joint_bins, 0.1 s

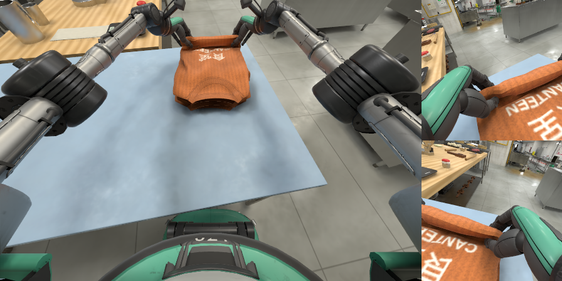R joints 90 10 -61 25 80 -37 8, 822 -97 895, 19 46 -87, 98 1 22, 3, tips 16 41 123, 20 59 126, 4 58 125, -12 54 122, -27 55 109. L joints 89 11 -63 30 76 -37 16, 818 86 892, 19 -45 -87, -98 0 -22, 3, tips 16 -42 122, 21 -60 126, 4 -60 124, -13 -56 122, -28 -57 109. Torso joints 179. Base. Head 0 48. Camera 164 0 1205, 50 0 -87, 0 -100 0

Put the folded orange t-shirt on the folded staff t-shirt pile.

127 128 129 127 128 131 126 0 128 128 128 128 128 128 128 128 128 128 128 128 128 128 128 127 128 128 129 127 131 128 0 128 128 128 128 128 128 128 128 128 128 128 128 128 128 128 128 128 128 128 128 128
